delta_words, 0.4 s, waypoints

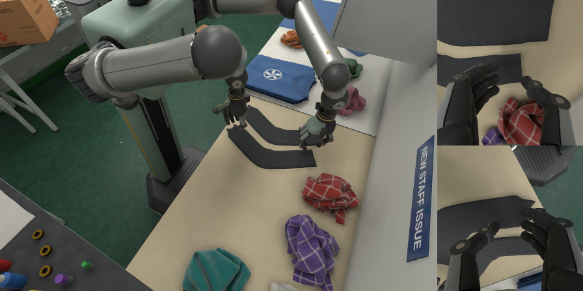R 40 727 635, 1 100 0, -50 0 87, 33, tips 0 -26 145, 23 25 146, 0 25 146, -23 25 146. L 323 728 527, -1 100 1, 98 1 -18, 34, tips 0 27 145, 23 -25 147, 0 -25 147, -23 -25 147. Base. Camera 1592, -4 81 59, 100 4 0

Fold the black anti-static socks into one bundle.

R left 3 down 43 away 11 ccw 4 open 1t500500500i500500500m500500500r500500500 L right 4 down 45 near 14 ccw 8 tipright 1 close 1t500500500i500500500m500500500r500500500 B500500500
